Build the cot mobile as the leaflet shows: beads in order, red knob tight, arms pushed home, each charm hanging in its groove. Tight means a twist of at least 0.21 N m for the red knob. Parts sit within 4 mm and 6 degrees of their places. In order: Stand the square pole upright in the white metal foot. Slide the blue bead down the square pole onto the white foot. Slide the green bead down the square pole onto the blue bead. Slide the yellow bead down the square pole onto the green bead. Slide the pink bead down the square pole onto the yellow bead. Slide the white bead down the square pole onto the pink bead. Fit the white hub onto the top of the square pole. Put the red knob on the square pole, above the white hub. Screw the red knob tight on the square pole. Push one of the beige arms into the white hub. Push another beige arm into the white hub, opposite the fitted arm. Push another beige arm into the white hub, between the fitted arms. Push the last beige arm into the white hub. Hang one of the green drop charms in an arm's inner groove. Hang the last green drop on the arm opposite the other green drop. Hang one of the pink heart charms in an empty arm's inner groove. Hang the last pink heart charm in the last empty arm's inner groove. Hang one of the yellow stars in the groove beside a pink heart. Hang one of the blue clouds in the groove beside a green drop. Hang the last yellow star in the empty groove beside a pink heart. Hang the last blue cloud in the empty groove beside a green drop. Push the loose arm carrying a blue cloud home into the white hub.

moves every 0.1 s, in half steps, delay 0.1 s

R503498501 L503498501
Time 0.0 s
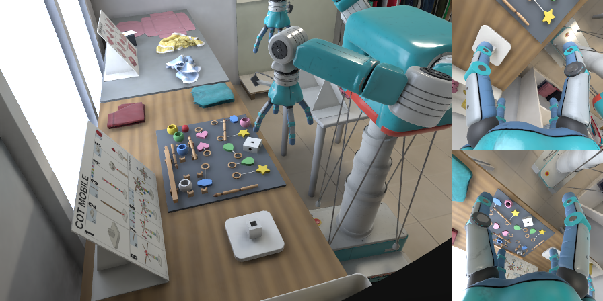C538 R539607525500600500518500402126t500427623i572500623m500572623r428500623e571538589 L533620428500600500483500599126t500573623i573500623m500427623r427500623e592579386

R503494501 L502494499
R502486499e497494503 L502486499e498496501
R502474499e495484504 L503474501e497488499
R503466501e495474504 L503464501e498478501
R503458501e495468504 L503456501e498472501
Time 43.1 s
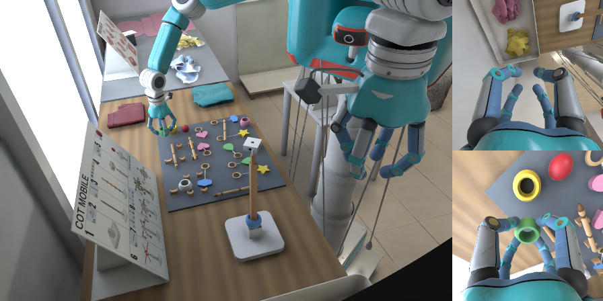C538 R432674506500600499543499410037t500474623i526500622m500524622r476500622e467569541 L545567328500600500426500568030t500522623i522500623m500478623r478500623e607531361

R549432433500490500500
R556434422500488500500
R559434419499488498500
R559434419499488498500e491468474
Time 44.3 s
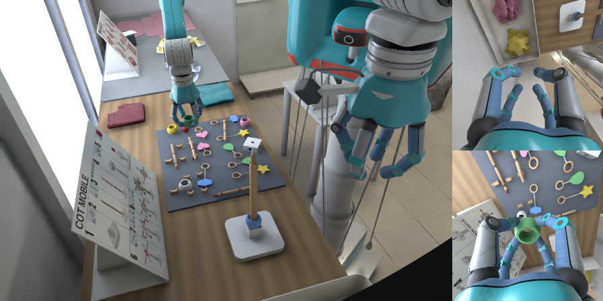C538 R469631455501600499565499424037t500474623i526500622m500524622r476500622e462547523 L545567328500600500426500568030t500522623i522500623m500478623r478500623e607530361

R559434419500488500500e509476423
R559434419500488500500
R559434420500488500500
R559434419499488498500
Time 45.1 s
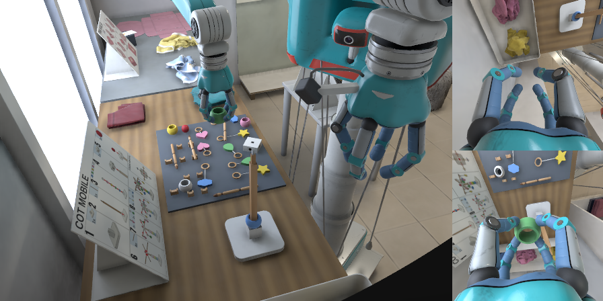C538 R495604418501600499578499438037t500474623i526500622m500524622r476500622e470538489 L545567328500600500426500568030t500522623i522500623m500478623r478500623e607530362

R564468410500488500500
R560480416498488501500i488501495m500489496r511501496
R553490427498490501500
R539494447498494501500
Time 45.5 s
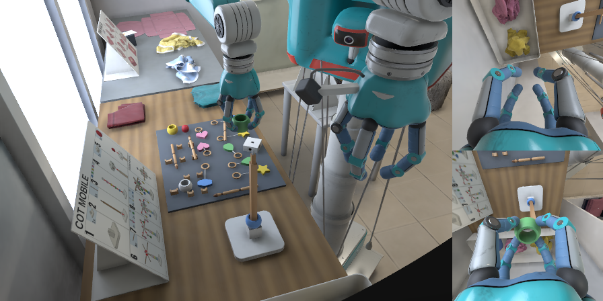C538 R508598398501600500584499445037t500474623i526500622m500524622r476500622e483537469 L545567328500600500426500568030t500522623i522500623m500478623r478500623e607530361

R526496466498496501500
R514498485
hold
hold
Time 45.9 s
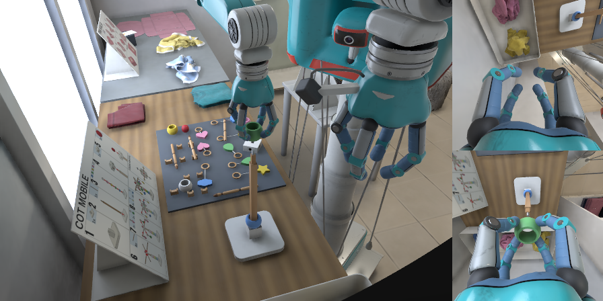C538 R513598391501600500585499447037t500474623i526500622m500524622r476500622e492538461 L545567328500600500426500568030t500522623i522500623m500478623r478500623e607530361

hold
hold
R501512502t500506498i490501497m500492497r509501497
R501528502t500505499i492501498m500494498r507501498
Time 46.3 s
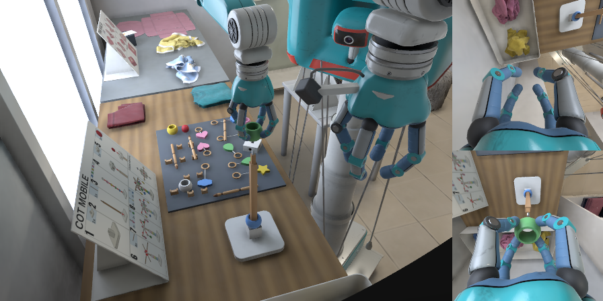C538 R513599392500600499585499447037t500474623i526500622m500524622r476500622e491538462 L545567328500600500426500568030t500522623i522500623m500478623r478500623e607530362

R503538503502500499500t500504499i493501498m500495498r506501498
R503540503i494501498m500496499r505501499
R503536501t500503499i494501498r504501499
R501532502i495501498m500497499r504501499
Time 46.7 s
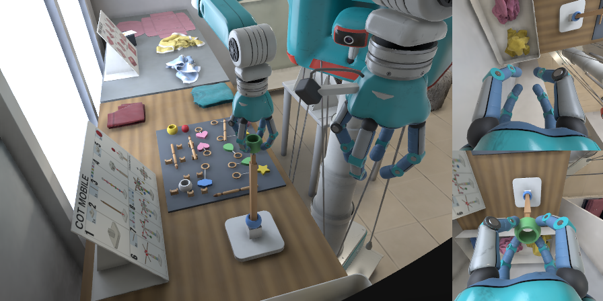C538 R513607392501600500585499447038t500474623i526500623m500525623r475500623e492543461 L545567328500600500426500568030t500522623i522500623m500478623r478500623e607530362

R501530504i495501498m500496499r504501498
R501530502i495501499r504501499
R503532501t500502499i496501499r504501499
R503530501i496501499r504501499
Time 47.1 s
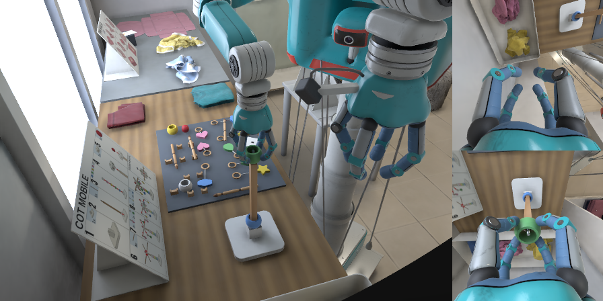C538 R513615392501600500585499447038t500474623i526500623m500525623r475500623e492547460 L545567328500600500426500568030t500522623i522500623m500478623r478500623e607530362

R501530502i496501499r504501499
R501530502i496501499m500497499r504501499
R501526502i496501499r504501499
R503522503497500499500i496501499r504501499
